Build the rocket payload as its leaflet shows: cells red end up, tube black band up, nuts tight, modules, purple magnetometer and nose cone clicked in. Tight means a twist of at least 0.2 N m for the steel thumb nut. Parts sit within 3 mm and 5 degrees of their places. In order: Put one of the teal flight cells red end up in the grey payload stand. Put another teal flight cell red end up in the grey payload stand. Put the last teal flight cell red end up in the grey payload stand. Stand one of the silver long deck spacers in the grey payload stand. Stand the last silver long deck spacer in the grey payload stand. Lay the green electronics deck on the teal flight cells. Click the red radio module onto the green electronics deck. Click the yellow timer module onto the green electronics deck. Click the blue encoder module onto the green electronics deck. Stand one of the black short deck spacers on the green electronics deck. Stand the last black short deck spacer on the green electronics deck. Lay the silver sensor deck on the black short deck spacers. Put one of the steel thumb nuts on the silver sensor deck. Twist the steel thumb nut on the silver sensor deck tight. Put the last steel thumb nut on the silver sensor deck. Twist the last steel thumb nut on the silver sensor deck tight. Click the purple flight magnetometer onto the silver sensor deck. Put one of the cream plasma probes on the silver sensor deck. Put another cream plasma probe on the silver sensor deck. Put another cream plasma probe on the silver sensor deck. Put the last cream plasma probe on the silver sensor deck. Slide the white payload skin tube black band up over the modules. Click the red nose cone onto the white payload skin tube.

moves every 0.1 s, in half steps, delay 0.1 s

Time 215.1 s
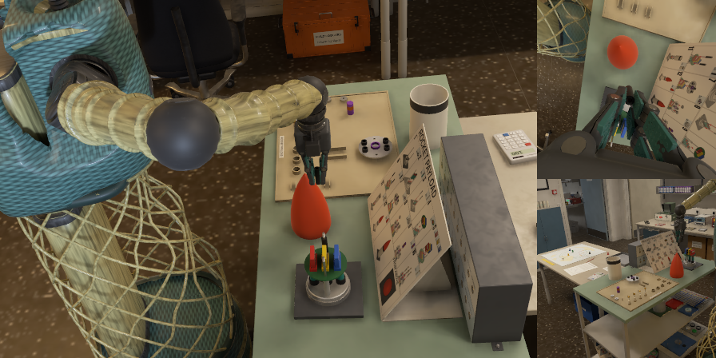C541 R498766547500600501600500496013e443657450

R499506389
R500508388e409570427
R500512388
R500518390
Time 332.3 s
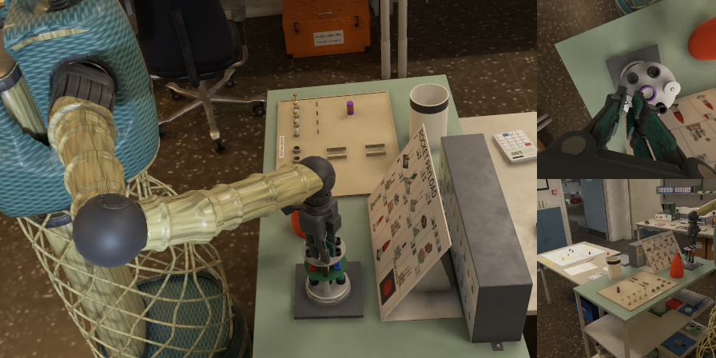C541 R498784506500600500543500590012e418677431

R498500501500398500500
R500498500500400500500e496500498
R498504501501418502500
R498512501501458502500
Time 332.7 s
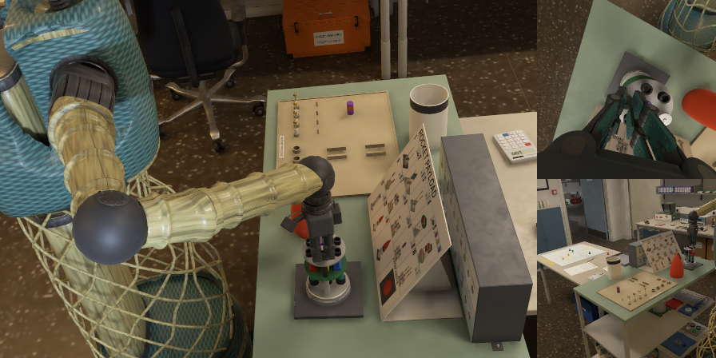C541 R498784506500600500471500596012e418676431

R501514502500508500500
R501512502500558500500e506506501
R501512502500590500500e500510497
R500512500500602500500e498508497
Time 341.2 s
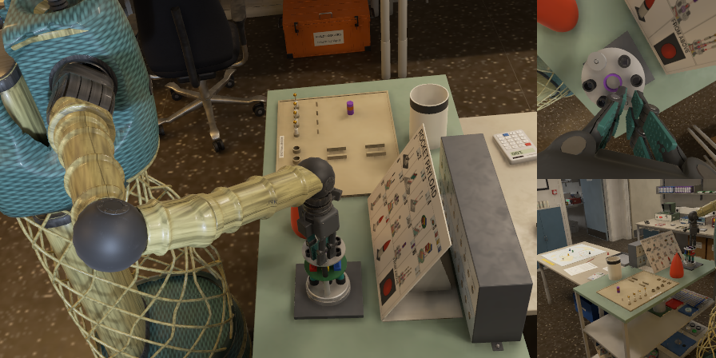C541 R498785506501600500544499410012e418679431

R498512504501604502500e503506500
R498512504500604500500e502506499
R498512504502604499500
R497512502502604499500
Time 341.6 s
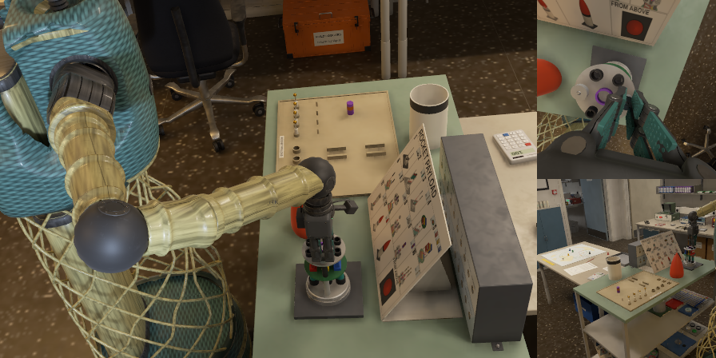C541 R498785506500600499470499405012e418680431

R497512502503604500500
R498512504503604500500e499506498
R498512504501604502500e502508499
R498512504500604500500
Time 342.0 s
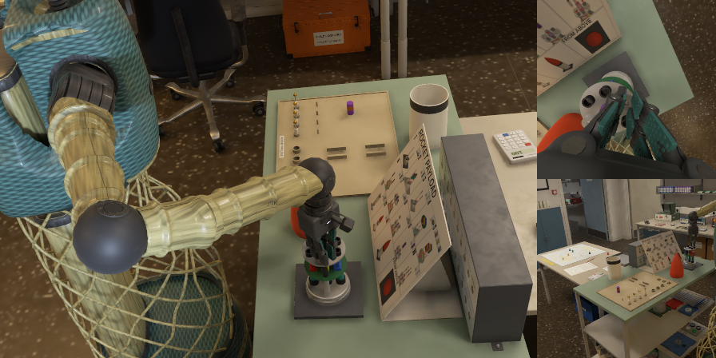C541 R498785506500600500413500451012e418681430

R498512504500604500500
R498512504502604499500
R498512504503578500500e498510497
R498512504503538500500
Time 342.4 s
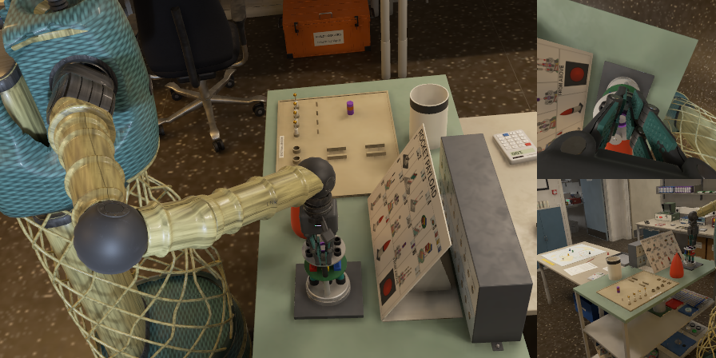C541 R498785506500600499403501523012e418681430

hold
hold
R498504504
R498496504500494500500
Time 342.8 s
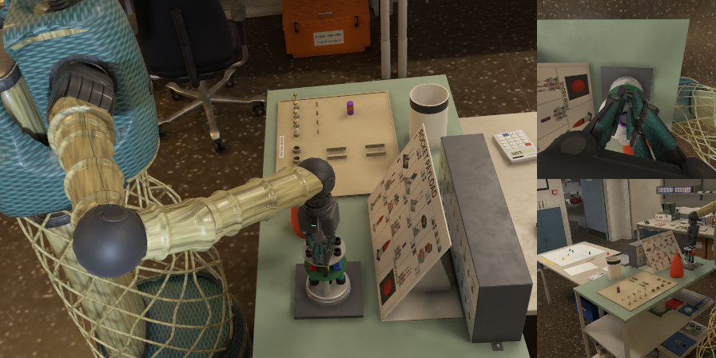C541 R498785506500600500405500531012e417682430

R500496503500460500500
R498496501501422502500
R498498501501402502500e500500500
R498498501500398500500
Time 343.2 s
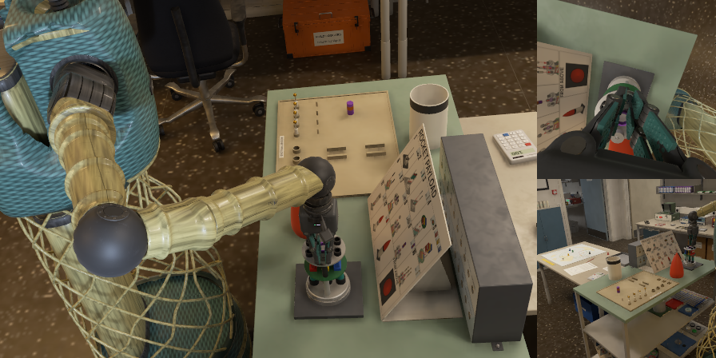C541 R498785507500600500400500492012e417681430

R500500500500398500500
R501500502500400500500e499498498
R501500502500400500500
R498498501500398500500
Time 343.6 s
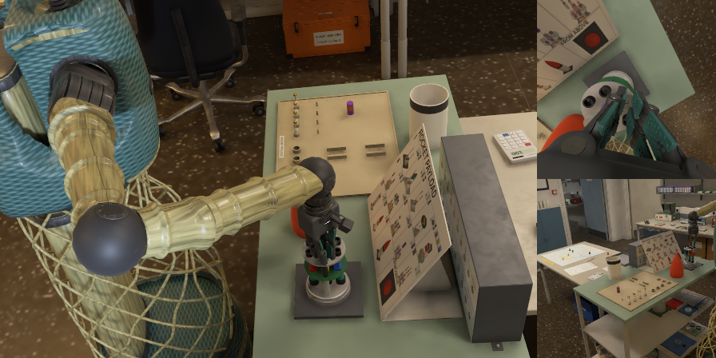C541 R498785507500600500433500426012e417681430

R498498501500398500500e500498500
R500500503500398500500
R501500502500398500500
R501498502500398500500e500500500
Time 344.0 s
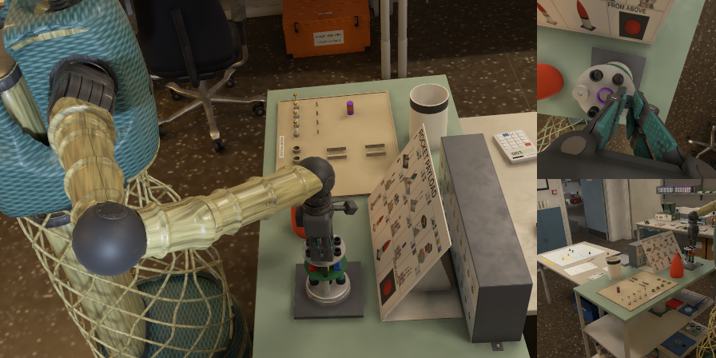C541 R498785507500600500513500401012e418680430

R500498503500400500500
R498500501500400500500
R501500502500398500500e499498498
R500500503500398500500
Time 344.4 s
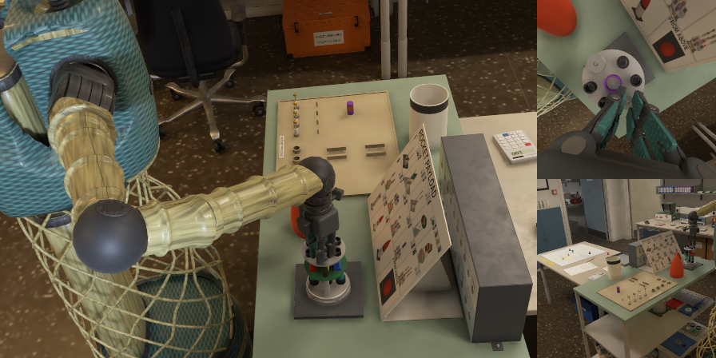C541 R498785507500600500571500430012e418680430

R498500501500398500500
R500498500500398500500e500498500
R498500501500398500500
R498500501500398500500e501500502
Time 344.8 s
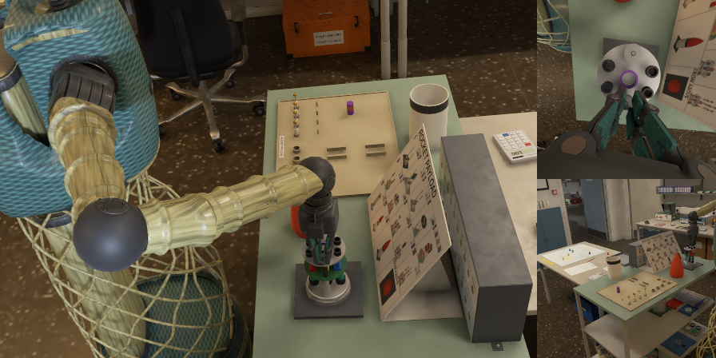C541 R498785507500600500600500498012e418679431

R498498501500400500500
R498498501500400500500e501500502
R498500501500398500500
R500500500500398500500e500500500
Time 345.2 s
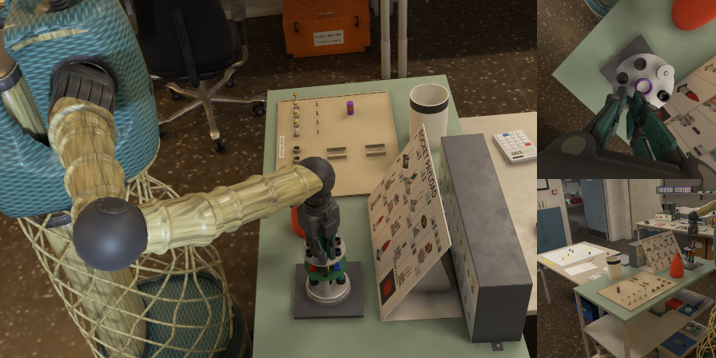C541 R498785507500600500574500568012e418678431

R500498500500398500500
R498500501500400500500e500502500
R498500501500400500500
R498500501500398500500e501500502
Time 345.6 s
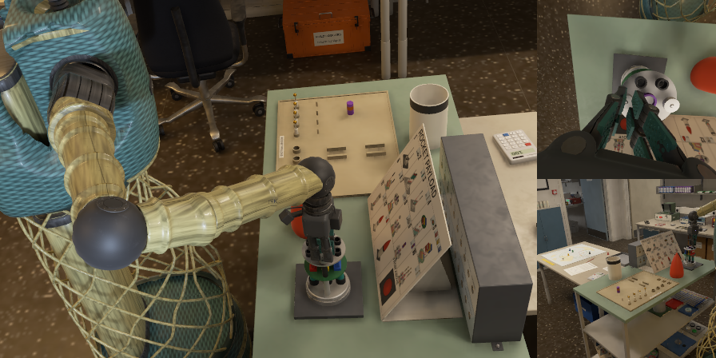C541 R498785506500600500498500600012e418678431

R500502503500418500500
R498510501500458500500
R500514500500506500500
R500514500500558500500e507504502
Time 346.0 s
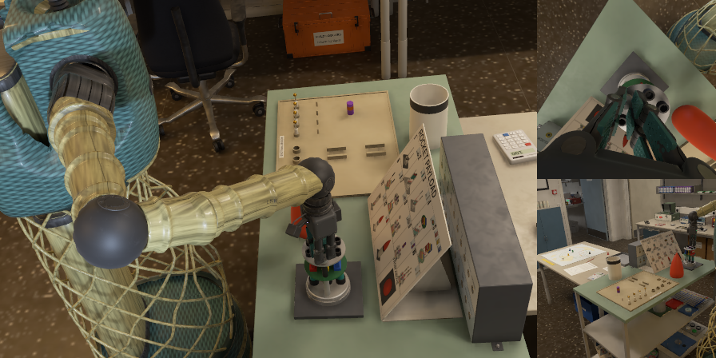C541 R498785507501600500462500592012e419677431

R500514500500592500500e503508500
R500514500501604502500e503506500
R500514500501604502500e503506500
R498514501500604500500e503504500
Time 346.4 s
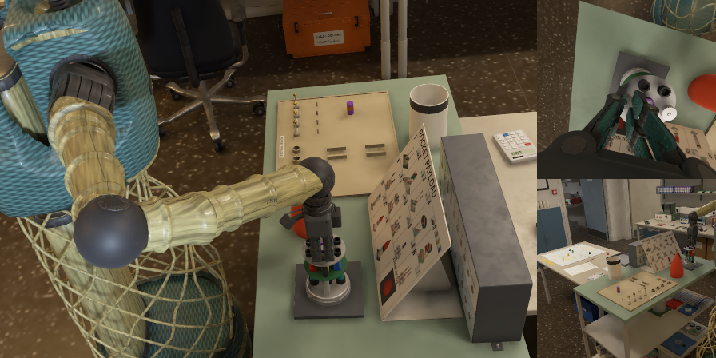C541 R498785507500600500525500597012e419678431

R498514501500604500500e503506500
R498514501500604500500e502506499
R498514501500604500500
R497514502500606500500
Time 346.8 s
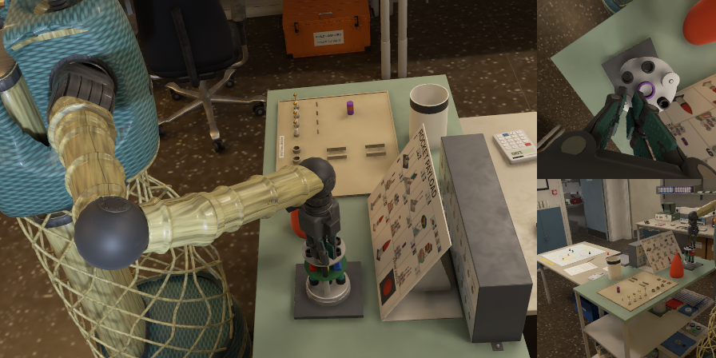C541 R498785507500600499585500553012e419679431

R497514502502606499500e499506498
R497514502503604500500e499510498
R497514502501604502500e502508499
R498514504500604500500e502506499
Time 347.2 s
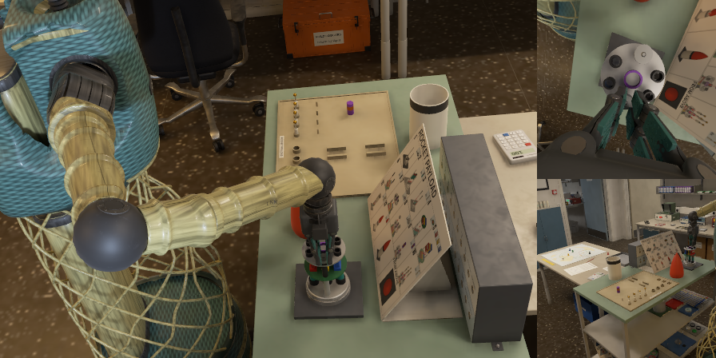C541 R498785506500600500596500471012e418680431

R497514505500604500500e503504500
R497514505502604499500e504502502
R498514504501606502500e507502502
R498514504501606502500e502504499
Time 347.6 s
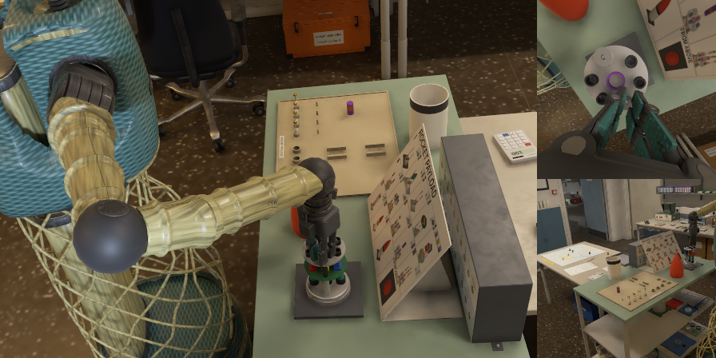C541 R498785506501600499557499418012e418680430

R498514504501604502500e503504500
R498514504502604499500e504506502
R498514504502604499500e504504502
R498514504503604500500e499506498
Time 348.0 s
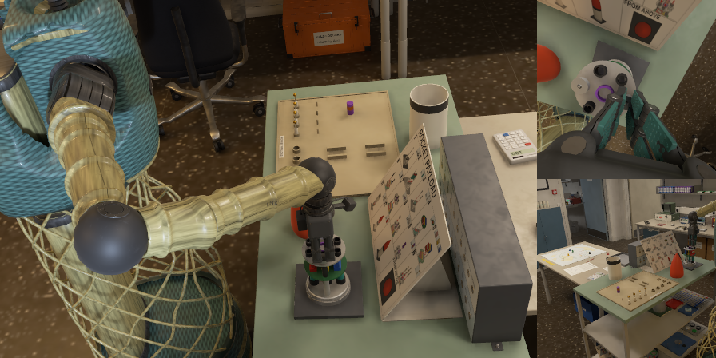C541 R498785506501600499485499401012e418681430

R498514504503604500500e499508498
R497514502501604502500e503506500
R498514501501604502500e503504500
R498514501500606500500e503506500
